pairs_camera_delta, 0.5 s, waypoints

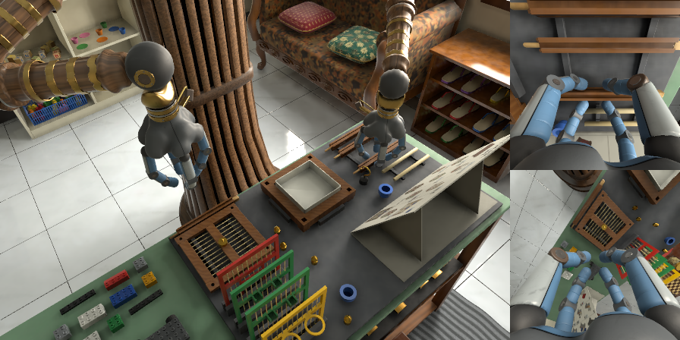R -161 12 869, 7 68 73, 51 61 -61, 30, tips 0 -25 179, 24 0 179, 0 25 179, -25 0 179. L 407 -48 1276, 7 68 73, 16 -73 66, 46, tips 0 33 179, 33 0 179, 0 -33 179, -33 0 179. Base. Camera 973, -7 -68 -73

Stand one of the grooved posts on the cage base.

R: position x=+0 y=+0 z=+0 grip=-1 index index_x=+0 index_y=+0 index_z=+0 middle middle_x=+0 middle_y=+1 middle_z=+0 ring ring_x=+0 ring_y=+0 ring_z=+0 | L: position x=+0 y=+0 z=+0 rotation rx=+0.1 ry=+0.0 rz=+0.0 grip=-15 thumb thumb_x=+0 thumb_y=-9 thumb_z=+0 index index_x=-10 index_y=+0 index_z=+0 middle middle_x=+0 middle_y=+8 middle_z=+0 ring ring_x=+8 ring_y=+0 ring_z=+0 | base forward=+0 left=+0 turn_left=+0.0
